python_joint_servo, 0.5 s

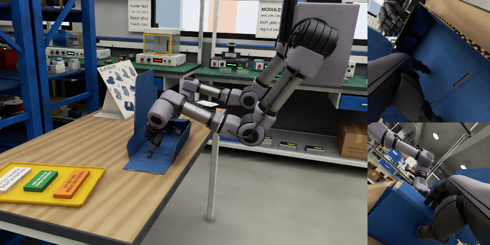R joints 23 13 79 92 -86 -83, 540 -119 78, 17 68 -71, 2 72 70, 43, tips 15 19 125, 23 78 125, 5 76 125, -13 76 122, -34 76 109. L joints 20 -9 89 28 -87 -86, 562 104 16, 34 -1 -94, -8 100 -4, 70, tips 15 13 123, 26 -102 125, 5 -43 75, -11 -40 66, -27 -37 59. Torso joints 444. Base. Camera 215 1202 498, 19 -93 -30, -98 -21 4
right.servo_j([0.400, 0.222, 1.378, 1.612, -1.504, -1.452])
right.gripper.move(0.043)
right.move_thumb(0.015, 0.019, 0.125)
right.move_index(0.023, 0.078, 0.125)
right.move_middle(0.005, 0.076, 0.125)
right.move_ring(-0.013, 0.076, 0.122)
right.move_little(-0.034, 0.076, 0.109)
left.servo_j([0.356, -0.160, 1.560, 0.497, -1.518, -1.493])
left.gripper.move(0.070)
left.move_thumb(0.015, 0.013, 0.123)
left.move_index(0.026, -0.102, 0.125)
left.move_middle(0.005, -0.043, 0.075)
left.move_ring(-0.011, -0.040, 0.066)
left.move_little(-0.027, -0.037, 0.059)
torso.move(0.444)
base.move(0.000, 0.000, 0.000)

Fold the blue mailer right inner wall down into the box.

right.servo_j([0.247, 0.125, 1.650, 1.242, -1.305, -1.532])
right.gripper.move(0.030)
right.move_thumb(0.015, 0.025, 0.124)
right.move_index(0.023, 0.077, 0.125)
right.move_ring(-0.013, 0.073, 0.122)
right.move_little(-0.034, 0.074, 0.109)
left.servo_j([0.344, -0.162, 1.541, 0.482, -1.504, -1.509])
left.gripper.move(0.055)
left.move_thumb(0.018, 0.008, 0.123)
left.move_index(0.025, -0.091, 0.127)
torso.move(0.443)
